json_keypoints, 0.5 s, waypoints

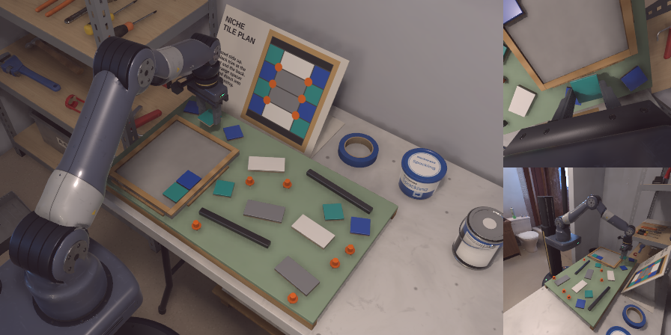R 653 122 853, 0 0 -100, 11 99 0, 47. Base. Camera -158 -632 1917, 52 39 -76, 60 -80 0
{"arm": {"points": [652.4, 122.9, 973.4, 649.4, 89.1, 853.5, 656.5, 155.9, 853.3]}, "base": [0.0, 0.0, 0.000]}

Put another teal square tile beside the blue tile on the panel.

{"arm": {"points": [551.4, 61.8, 965.2, 550.4, 32.7, 845.2, 552.5, 90.8, 845.2]}, "base": [-0.1, -0.2, 0.000]}
